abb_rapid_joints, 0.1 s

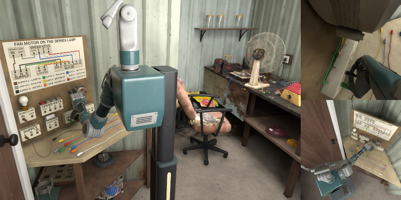R joints 23 14 74 88 -23 -79 79, 299 -677 857, 58 -17 -80, -73 -54 -41, 0, tips 15 36 105, 18 58 109, 6 45 63, -10 43 56, -22 42 51. Torso joints 770. Base. Camera 249 788 1520, -32 -88 -35, -94 34 0
MoveAbsJ [23.4,14.2,73.9,88.0,-23.5,-79.5,78.7], vmax, fine, tool0;
g_MoveTo 0.2;
Set_thumb [15.2,36.4,105.4];
Set_index [18.2,58.1,108.7];
Set_middle [6.4,45.1,63.1];
Set_ring [-9.8,42.9,56.0];
Set_little [-21.7,42.2,50.7];
Set_torso [770.3];
Set_base [0.0,0.0,0.0];

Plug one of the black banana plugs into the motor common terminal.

MoveAbsJ [23.4,14.1,73.8,88.2,-23.2,-79.5,78.4], vmax, fine, tool0;
g_MoveTo 3.1;
Set_thumb [16.2,33.4,105.4];
Set_index [18.2,58.6,108.5];
Set_middle [6.7,44.7,62.6];
Set_ring [-9.9,43.0,55.8];
Set_little [-21.4,42.2,50.7];
Set_base [0.3,-0.3,0.0];
